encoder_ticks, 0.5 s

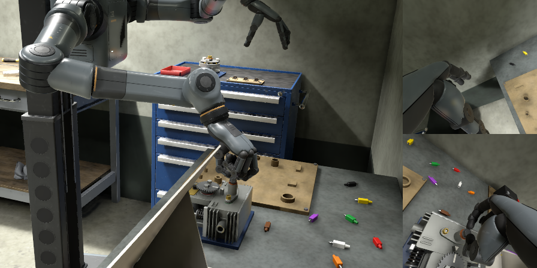R joints -1 73 -11 105 43 -63 51, 530 -511 115, -9 -2 -100, 89 -44 -7, 1, tips 17 33 108, 25 57 109, 6 45 63, -14 43 56. L joints 80 39 -57 104 55 -95 74, 605 -12 363, 0 0 -100, -100 0 0, 96, tips 17 13 122, 29 -106 123, 6 -107 125, -18 -107 121. Torso joints 746. Base. Camera 524 -1417 522, -7 95 -32, 99 9 4
2040,2884,1919,3242,2540,1335,2627,1,17,33,108,25,57,109,6,45,63,-14,43,56,2963,2493,1401,3227,2671,967,2886,96,17,13,122,29,-106,123,6,-107,125,-18,-107,121,746,0,0,2048

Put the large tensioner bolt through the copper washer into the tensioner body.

2127,2806,1869,3222,2418,1107,2929,3,16,32,108,25,58,109,6,45,63,-13,43,56,2964,2492,1401,3227,2670,967,2886,96,17,13,122,29,-106,123,6,-107,125,-18,-107,121,746,0,0,2048
